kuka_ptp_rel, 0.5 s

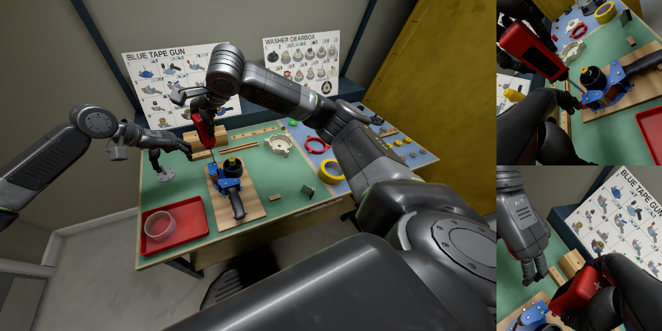R joints 77 31 -61 105 58 -88 45, 496 -67 238, -3 2 -100, 94 35 -2, 35, tips 20 20 124, 25 71 125, 8 69 125, -10 43 56, -22 42 51. L joints 73 34 -68 93 91 -69 -26, 479 59 157, 0 0 -100, -20 98 0, 84, tips 15 3 124, 23 -96 125, 6 -97 125, -10 -40 66, -22 -39 59. Torso joints 352. Base. Head -22 51. Camera 65 -29 578, 58 -24 -78, -38 -93 0

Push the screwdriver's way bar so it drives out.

R: PTP_REL {A1 1.51, A2 -0.34, A3 0.90, A4 0.01, A5 1.29, A6 -1.60, A7 0.07}
R: GRIP(19.9)
R: SET_thumb({thumb_x 1.2, thumb_y -0.2, thumb_z 0.0})
L: PTP_REL {A1 -0.01, A2 0.21, A3 0.01, A4 0.54, A5 -0.12, A6 0.06, A7 0.33}
L: GRIP(84.0)
